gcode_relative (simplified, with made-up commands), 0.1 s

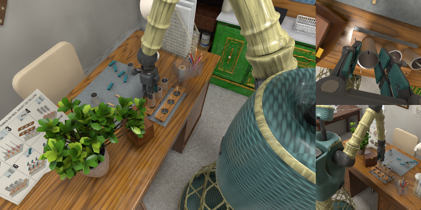R 561 -271 167, 0 -1 -100, -21 -98 1, 38. Base. Camera 296 335 942, 21 -56 -80, -95 -32 -3

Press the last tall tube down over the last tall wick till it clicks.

G91 G1 X0.3 Y-0.2 Z-2.6 A0.0 B0.0 C0.0 S0.0
